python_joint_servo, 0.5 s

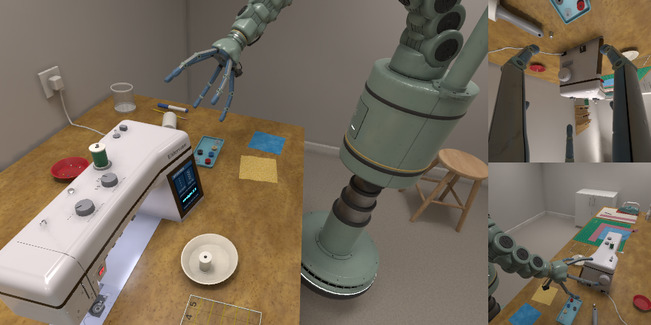R joints -18 19 23 20 46 14 -155, 645 199 997, 37 70 -61, -24 71 66, 182, tips 0 -100 191, 95 -31 191, 59 81 192, -59 81 192, -96 -31 192. Torso joints 223. Camera 407 896 1347, 8 -78 -62, -98 -19 11
arm.servo_j([-0.312, 0.328, 0.404, 0.343, 0.800, 0.241, -2.711])
arm.gripper.move(0.182)
arm.move_thumb(0.000, -0.100, 0.191)
arm.move_index(0.095, -0.031, 0.191)
arm.move_middle(0.059, 0.081, 0.192)
arm.move_ring(-0.059, 0.081, 0.192)
arm.move_little(-0.096, -0.031, 0.192)
torso.move(0.223)

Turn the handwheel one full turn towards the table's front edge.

finish()
